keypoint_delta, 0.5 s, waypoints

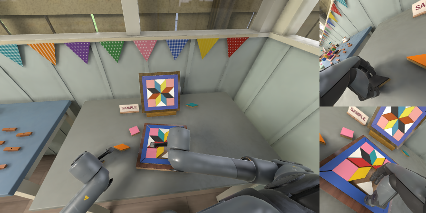R 53 576 267, -1 96 -28, 7 28 96, 43, tips 17 17 124, 26 76 125, 6 76 125, -13 41 62. L -316 604 221, 0 100 0, 83 0 -56, 33, tips 17 -23 123, 26 -72 125, 6 -72 124, -13 -40 63. Base. Camera 624, 0 69 72, 100 0 0

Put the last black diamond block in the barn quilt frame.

R514499474499498491498503508t500495500i500505500m500505500r500499504 L500500500487500507513500491t500497500i500502500m500503500r500499497 B500500500
